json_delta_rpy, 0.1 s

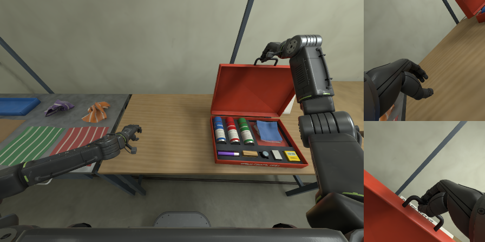R 763 -403 382, 47 -3 -88, 88 -4 47, 0, tips 13 32 104, 18 43 105, 4 41 104, -11 43 102, -24 46 92. L 495 228 107, 33 -6 -94, -93 17 -34, 24, tips 13 -21 105, 17 -58 105, 4 -58 105, -10 -58 102, -23 -60 92. Base. Head 0 49. Camera 133 0 637, 66 0 -75, 0 -100 0

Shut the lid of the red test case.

{"right": {"position": {"x": -8.0, "y": 1.2, "z": 0.9}, "middle": {"middle_x": -0.1, "middle_y": -1.2, "middle_z": -0.6}}}
